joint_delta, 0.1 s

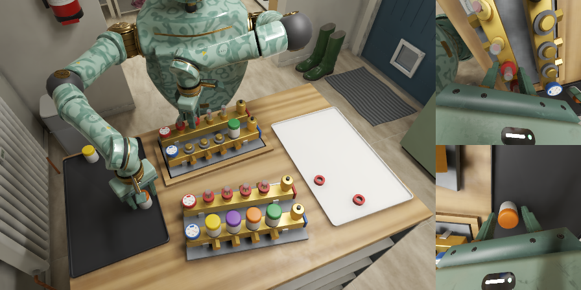R joints 114 27 -104 71 -110 102 -25, 626 -189 37, 0 0 -100, 58 -81 0, 55. L joints 132 8 -102 109 141 -89 11, 391 -25 93, 0 0 -100, 95 -33 0, 40. Torso joints 216. Base. Camera 1056 15 767, -63 3 -78, 10 99 -4

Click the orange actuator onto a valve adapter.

R500501500499500501498460 B500500500
